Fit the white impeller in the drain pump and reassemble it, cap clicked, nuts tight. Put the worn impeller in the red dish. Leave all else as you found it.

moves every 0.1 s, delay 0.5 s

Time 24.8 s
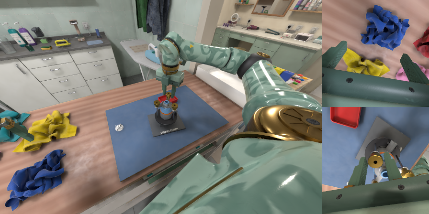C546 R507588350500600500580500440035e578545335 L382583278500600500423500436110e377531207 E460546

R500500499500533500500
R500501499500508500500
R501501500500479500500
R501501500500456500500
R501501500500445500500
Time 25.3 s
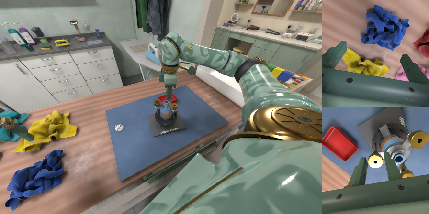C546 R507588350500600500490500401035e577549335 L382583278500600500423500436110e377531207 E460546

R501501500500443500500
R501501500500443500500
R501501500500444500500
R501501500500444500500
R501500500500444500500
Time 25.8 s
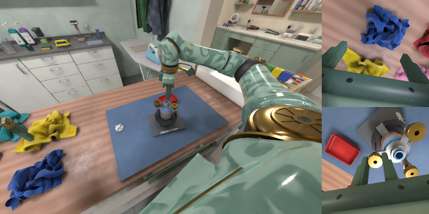C546 R507589350500600500493500400027e577548336 L382583278500600500423500436110e377531207 E460546

R501500500500444500500
R500500500500445499500
R500500500500445499500
R500500500500445499500
R501500500500444499500
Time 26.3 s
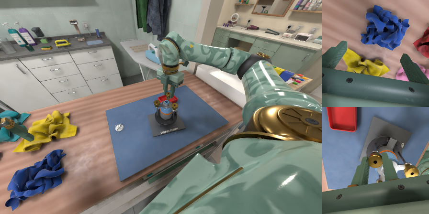C546 R507588350500600500583500444027e578545335 L382583278500600500423500436110e377531207 E460546

R501500500500445499500
R500500500500445499500
R500500500500444499500
R500500500500445499500
R500500500500445500500
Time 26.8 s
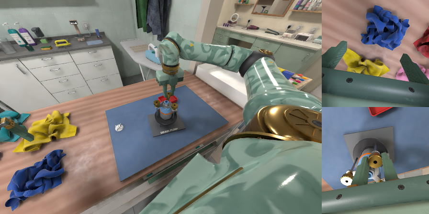C546 R507588350499600500590501543027e578543335 L382583278500600500423500436110e377531207 E460546

R500500500500444500500e502491499
R500500499500445500500
R500500499500445500500
R500499499500444500500
R500499499500445500500
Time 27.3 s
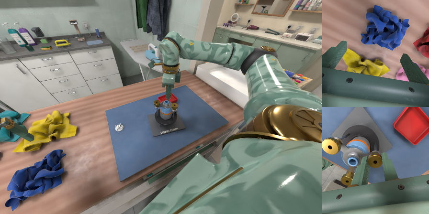C546 R507588350500600500509500600027e578540335 L382583278500600500423500436110e377531207 E460546

R500499499500445500500
R500498499500445500500
R500498499500448500500
R500498499500468500500
R500498499500488500500
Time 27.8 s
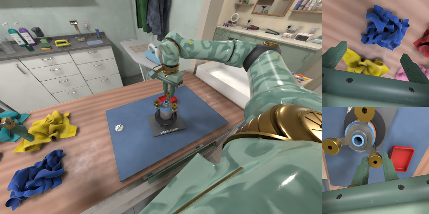C546 R507589350500600500418500557027e578537335 L382583278500600500423500436110e377531207 E460546

hold
hold
R501498499500501500510
R501499499500504500509
R500500499500523500500
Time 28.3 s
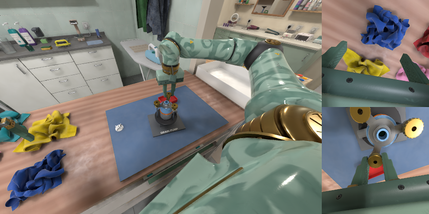C546 R507588350500600500404500473027e578536335 L382583278500600500423500436110e377531207 E460546

R500500500500544500500
R500500500500554500500
R500500500500555500500
R501500500500555500500
R501500500500555500500
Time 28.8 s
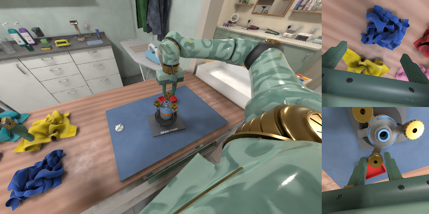C546 R507588350500600500404500473036e579536335 L382583278500600500423500436110e377531207 E460546

R500500499500556500500
R500499499500555500500
R500499499501555500500
R501500500501555500500e500500500
R500500500500555500500
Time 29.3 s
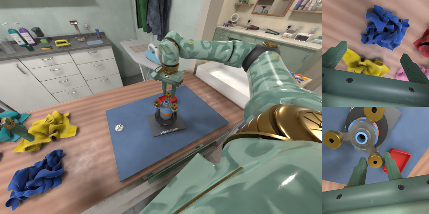C546 R507588350500600500421500561036e578538335 L382583278500600500423500436110e377531207 E460546

R500499500500556500500
R500500499500556500500
R500500499501555500500
R501499499501555500500
R500499499500555500500
